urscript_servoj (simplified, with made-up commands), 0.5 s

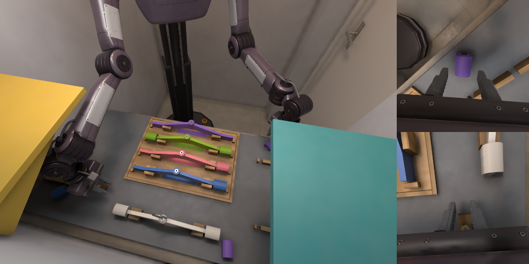R joints 42 3 40 45 45 -79 41, 580 -404 925, 13 25 -96, 88 -47 0, 25. L joints 23 3 7 69 5 -92 94, 565 293 937, 0 0 -100, 96 29 0, 52. Torso joints 925. Base. Camera 852 -120 1595, -52 14 -84, 26 96 -1
right: servoj([0.7379, 0.0580, 0.6990, 0.7838, 0.7808, -1.3872, 0.7075])
right: rq_move(198)
left: servoj([0.3961, 0.0487, 0.1147, 1.2034, 0.0928, -1.6015, 1.6484])
left: rq_move(135)
set_torso([0.925])
set_base([0.000, 0.000, 0.0000])

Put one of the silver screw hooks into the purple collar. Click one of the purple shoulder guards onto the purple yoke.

right: servoj([0.7253, 0.1073, 0.7508, 0.7618, 0.7362, -1.3846, 0.6840])
left: servoj([0.4133, 0.0444, 0.1243, 1.0797, 0.0987, -1.4948, 1.6444])
set_base([0.000, 0.000, -0.0001])
